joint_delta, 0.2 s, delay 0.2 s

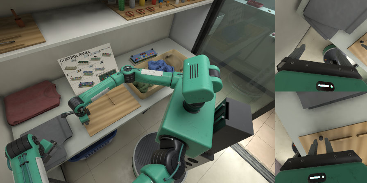R joints 86 -9 -88 61 -95 90 13, 610 174 901, 0 0 -100, 84 -54 0, 26. L joints 117 64 -113 95 101 -90 29, 584 444 1021, 1 0 -100, 0 -100 0, 110. Torso joints 585. Base. Camera 180 417 1752, 20 -59 -78, -91 -40 6

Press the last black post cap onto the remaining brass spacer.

R490500493499494490499500 B500500500
